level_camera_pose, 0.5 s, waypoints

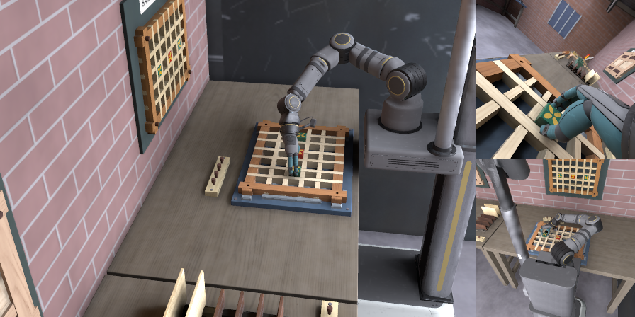R 162 1032 1538, 9 98 -15, -16 -14 -98, 31, tips 13 17 104, 19 60 106, 3 60 105. Base. Camera 1072, -1 54 84, 100 2 0
R541758635509598485484486402031t500500500i500500500m500500500 B500500500

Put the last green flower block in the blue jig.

R541756634509598485484487402016t502524493i499484496m500492498
